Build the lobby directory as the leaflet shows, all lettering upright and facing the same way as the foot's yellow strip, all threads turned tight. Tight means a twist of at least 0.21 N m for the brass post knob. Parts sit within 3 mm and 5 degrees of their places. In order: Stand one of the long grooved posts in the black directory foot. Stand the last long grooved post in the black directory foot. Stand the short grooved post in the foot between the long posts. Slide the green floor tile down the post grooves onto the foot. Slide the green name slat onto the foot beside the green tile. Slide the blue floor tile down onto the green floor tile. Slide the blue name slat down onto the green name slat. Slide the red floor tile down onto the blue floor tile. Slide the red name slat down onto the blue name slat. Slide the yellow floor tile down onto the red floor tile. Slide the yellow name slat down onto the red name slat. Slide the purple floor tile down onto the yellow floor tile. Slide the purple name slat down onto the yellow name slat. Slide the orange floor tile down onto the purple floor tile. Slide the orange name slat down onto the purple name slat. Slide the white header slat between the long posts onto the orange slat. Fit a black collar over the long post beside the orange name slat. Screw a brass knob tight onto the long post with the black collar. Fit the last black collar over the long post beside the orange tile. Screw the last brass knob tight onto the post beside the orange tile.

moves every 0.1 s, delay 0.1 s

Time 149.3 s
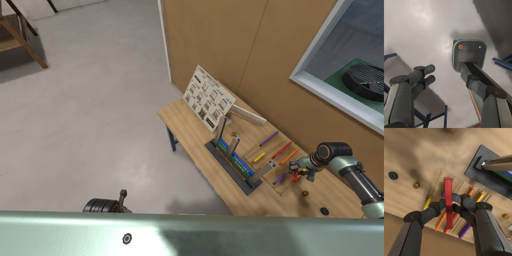C556 R626682307501600500410501543006t500489645i512512646m488512646e620601231 L437675260497600500600503494049t500534646i512468646m488468646e433605181

R482449510499476501500
R482448510500477500500
R482448510500477500500
R482450510500477501500
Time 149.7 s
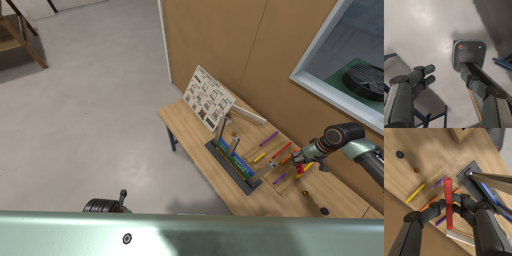C556 R618660312500600500400500507006t500489645i512512646m488512646e628590234 L437675260497600500600503494049t500534646i512468646m488468646e433605181

R484457508500480501500
R488466506500485500500
R493481503500492500500
hold
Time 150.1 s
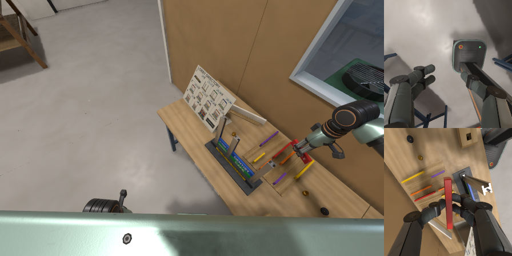C556 R611638316500600500404500473006t500489645i512512646m488512646e631584239 L437675260497600500600503494049t500534646i512468646m488468646e433605181

hold
hold
B500500501
B501505510
B501514526
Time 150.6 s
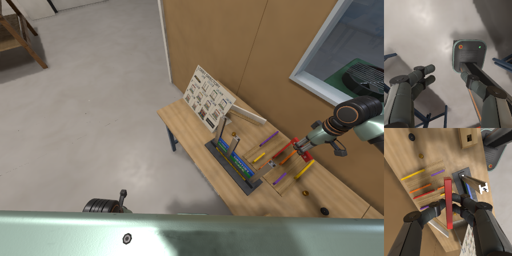C556 R610637316500600500404500471006t500489645i512512646m488512646e631584240 L437675260497600500600503494049t500534646i512468646m488468646e433605181

B501524542
B501531554
B501535561
B501536563
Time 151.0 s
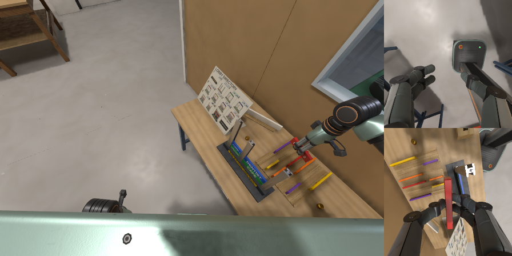C556 R609637316499600500404500471006t500489645i512512646m488512646e629584240 L436674260496600500600504494049t500534646i512468646m488468646e429605181

B501532558
B501527549
B500518534
B500509517
